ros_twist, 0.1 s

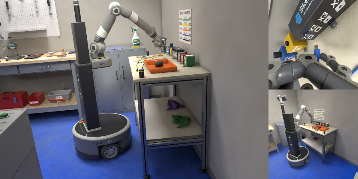R 728 -82 948, 64 20 -74, -63 -41 -66, 7, tips 0 -1 165, 30 -52 60, 0 29 181, -30 -53 59. Base. Camera -406 -2128 1274, 33 89 -30, 93 -37 -8

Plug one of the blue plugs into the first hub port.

twist: {linear: {x: -0.009, y: 0.000, z: -0.009}, angular: {x: 0.33, y: -0.32, z: 0.21}}
gripper: {position: 0.000}
thumb: {thumb_x: 0.000, thumb_y: 0.000, thumb_z: 0.000}
index: {index_x: 0.000, index_y: 0.000, index_z: 0.000}
middle: {middle_x: 0.000, middle_y: 0.000, middle_z: 0.000}
ring: {ring_x: 0.000, ring_y: 0.000, ring_z: 0.000}
cmd_vel: {linear: {x: 0.000, y: 0.000}, angular: {z: 0.00}}
